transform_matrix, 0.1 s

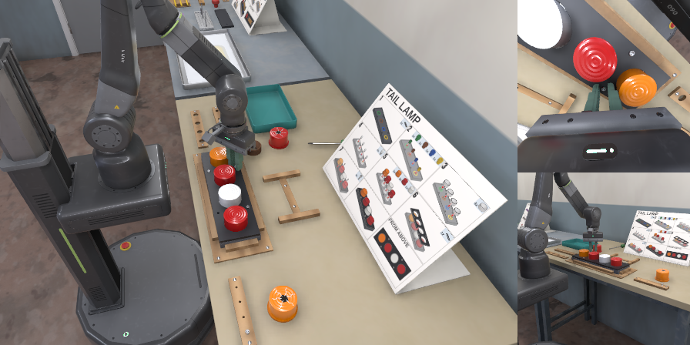R 371 -112 47, 0 0 -100, -64 77 0, 15. Base. Camera 236 -892 760, 18 70 -69, 97 -25 0
matrix: -0.770 -0.638 -0.001 0.371 -0.638 0.770 -0.004 -0.112 0.003 -0.003 -1.000 0.047; gripper: 0.015
base: 0.000 0.000 0.000

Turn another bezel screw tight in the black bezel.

matrix: -0.380 -0.925 0.001 0.370 -0.925 0.380 -0.003 -0.112 0.002 -0.002 -1.000 0.048
